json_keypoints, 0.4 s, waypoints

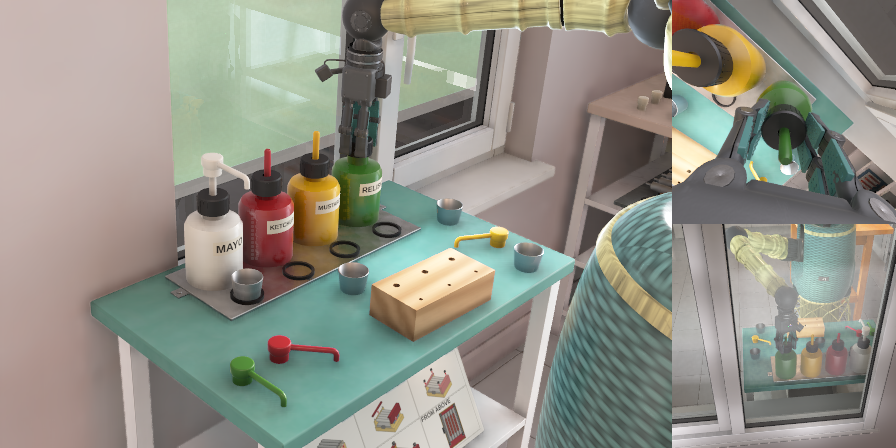R 885 -162 161, 1 0 -100, 59 -81 1, 48. Camera -298 719 751, 72 -51 -46, -56 -83 5
{"arm": {"points": [883.6, -161.3, 280.5, 865.3, -134.1, 160.2, 905.2, -189.1, 160.9]}}

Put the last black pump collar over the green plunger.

{"arm": {"points": [883.6, -163.4, 278.4, 892.5, -133.1, 158.5, 876.6, -193.3, 158.3]}}
